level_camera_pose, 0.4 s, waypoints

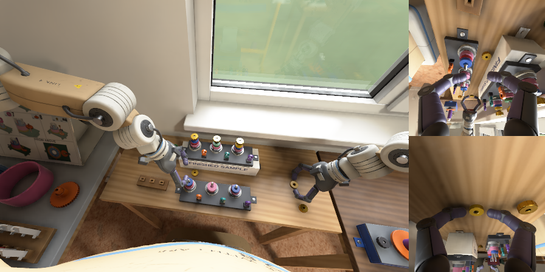R 321 581 222, -40 91 9, -22 0 -98, 35, tips 0 -26 130, 0 25 131. L -57 496 237, 41 91 4, -9 0 100, 35, tips 0 26 131, 0 -25 131. Base. Camera 583, 0 79 61, 100 0 0
R580645305460591509478500402035t500500500i500500500 L486624309541591504491500600035t500500500i500500500 B500500500

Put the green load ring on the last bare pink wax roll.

Ri500501500 L469632344539591510476500597035t500501500i500499500
